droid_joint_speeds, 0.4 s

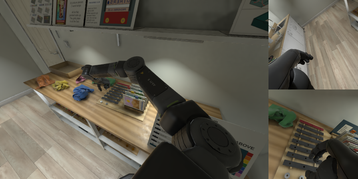R joints 98 21 -116 55 77 -82 121, 648 -268 165, 15 12 -98, 15 -98 -10, 28, tips 15 25 124, 24 68 125, 6 68 125, -10 40 66, -21 39 59. L joints 101 94 -61 141 83 -106 70, 278 382 342, 0 0 -100, -87 -50 0, 96, tips 15 12 123, 21 -106 124, 4 -106 125, -13 -107 122, -28 -104 102. Torso joints 374. Base. Head -43 39. Camera 55 -57 619, 57 -54 -62, -68 -73 0

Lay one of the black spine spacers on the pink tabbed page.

[-0.26, 0.00, -0.16, -0.02, -0.21, 0.24, -0.36, 0.71, 0.000, 0.000, 0.000, 0.000, 0.000, 0.000, 0.000, 0.000, 0.000, 0.000, 0.000, 0.000, 0.000, 0.000, 0.000, -0.01, 0.01, -0.01, 0.01, -0.01, 0.02, 0.00, 0.00, 0.000, 0.000, 0.000, 0.000, 0.000, 0.000, 0.000, 0.000, 0.000, 0.000, 0.000, 0.000, 0.000, 0.000, 0.000, 0.006, 0.000, 0.000, 0.000, 0.00, 0.00]
